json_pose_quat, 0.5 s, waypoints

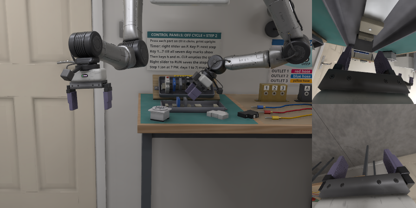R 515 -219 140, 8 9 -99, 5 -100 -9, 94. L -82 8 67, 15 -62 -77, 96 29 -5, 61. Base. Camera 1403 165 377, -95 -20 -24, -21 98 2
{"right": {"position": [0.515, -0.219, 0.140], "rotation": [0.044, -0.998, -0.021, -0.042], "gripper": 0.094}, "left": {"position": [-0.082, 0.008, 0.067], "rotation": [0.258, 0.554, 0.760, -0.222], "gripper": 0.061}, "base": [0.000, 0.000, 0.000]}

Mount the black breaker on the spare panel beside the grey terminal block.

{"right": {"position": [0.515, -0.218, 0.140]}, "left": {"position": [-0.068, 0.069, 0.092], "rotation": [0.127, 0.372, 0.866, -0.308]}}
